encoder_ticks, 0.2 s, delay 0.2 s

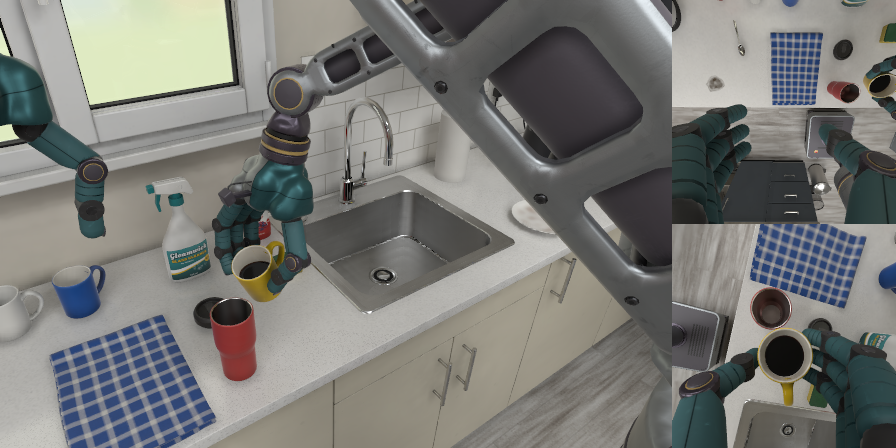R joints -17 64 15 70 -27 49 25, 773 250 1105, 5 26 -97, 96 26 12, 70, tips 0 -49 231, 37 41 234, 0 50 235, -37 42 234. L joints 15 31 -12 65 -12 76 68, 714 584 1332, 0 0 -100, 0 -100 0, 122, tips 0 76 232, 37 -74 235, 0 -74 235, -37 -74 235. Torso joints 273. Camera 82 536 1672, 70 -47 -54, -56 -83 1
1854,2777,2223,2847,1746,2604,2336,70,0,-49,231,37,41,234,0,50,235,-37,42,234,2217,2405,1915,2785,1907,2913,2819,122,0,76,232,37,-74,235,0,-74,235,-37,-74,235,273

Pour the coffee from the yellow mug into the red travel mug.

1813,2784,2217,2837,1664,2633,2393,55,0,-24,224,37,30,232,0,31,231,-37,30,232,2217,2405,1915,2786,1907,2913,2818,122,0,76,232,37,-74,235,0,-74,235,-37,-74,235,273
